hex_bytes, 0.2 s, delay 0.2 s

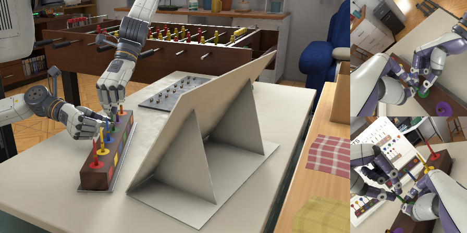R -179 375 825, 94 28 18, 18 0 -98, 0, tips 15 39 124, 16 56 125, 7 45 63, -10 43 56, -22 42 51. L -171 338 825, 0 100 0, 45 0 89, 0, tips 15 -39 124, 17 -54 125, 7 -44 69, -10 -40 61, -21 -40 55. Base. Camera 448, 0 40 92, 100 0 0

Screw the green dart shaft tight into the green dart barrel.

800800800800800800FFF8008008008008008008008008008008008008008008008068018007FA7FBBB7FF18008008008008008008007FF7EF8008008007FE7F77F3800800800
